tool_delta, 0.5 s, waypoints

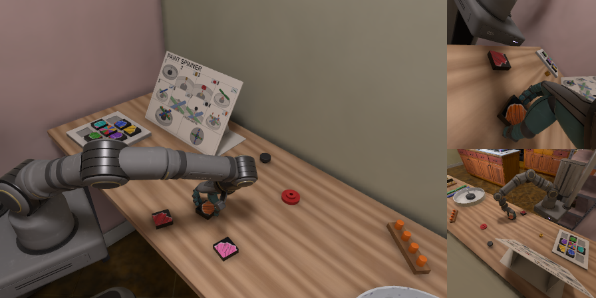R -33 697 655, 0 100 1, -79 0 62, 56, tips 12 5 104, 18 74 105, 3 74 105. Base. Camera 1556, 1 60 80, 100 -2 0

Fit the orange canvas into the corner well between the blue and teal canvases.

R500500500500501500473t501521498i500486499m500491499 B500500500
